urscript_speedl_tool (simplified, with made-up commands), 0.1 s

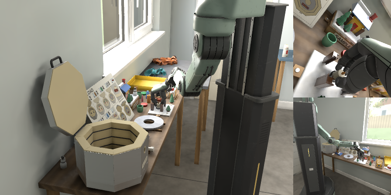R 86 797 1860, 6 98 17, -88 -3 47, 13, tips 18 39 148, 32 72 150, 8 72 149, -13 52 68. Base. Camera 846, 0 38 93, 100 -1 0

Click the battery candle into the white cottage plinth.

speedl(in_tool([-0.006, -0.002, -0.007, 0.00, 0.00, 0.00]), a=5)
rq_move(254)
set_thumb([0.000, 0.000, 0.000])
set_index([0.000, 0.000, 0.000])
set_middle([0.000, 0.000, 0.000])
set_ring([0.000, 0.000, 0.000])
set_base([0.000, 0.000, 0.00])
